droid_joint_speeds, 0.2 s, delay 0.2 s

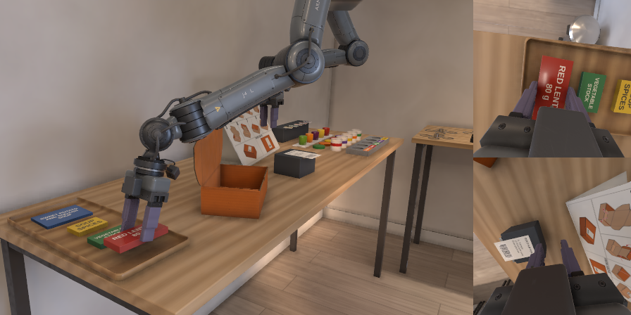R joints -36 16 -18 126 -29 -86 -5, 176 -159 178, 0 -1 -100, 85 -53 0, 34. L joints 3 13 23 63 -1 -57 38, 404 546 50, 14 25 -96, 87 -50 0, 55. Torso joints 730. Base. Camera 93 1259 402, 14 -96 -24, -99 -14 2

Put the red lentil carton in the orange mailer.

[0.00, 0.00, 0.00, 0.00, 0.00, 0.00, 0.00, 0.64, -0.01, 0.00, 0.01, 0.04, 0.00, -0.03, 0.00, 0.47, 0.000, 0.000, 0.000, 0.00]
